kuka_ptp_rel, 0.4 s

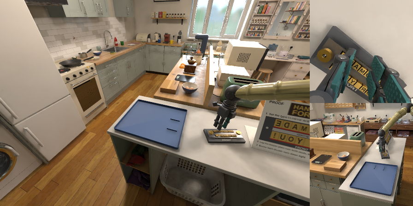R joints 139 54 24 111 -71 -62 13, 667 -416 953, -1 -1 -100, 38 -93 0, 32. Torso joints 642. Base. Camera 138 -1 1507, 81 0 -59, -1 -100 0

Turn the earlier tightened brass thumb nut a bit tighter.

PTP_REL {A1 -1.90, A2 0.63, A3 3.84, A4 2.59, A5 -2.39, A6 -1.26, A7 -27.71}
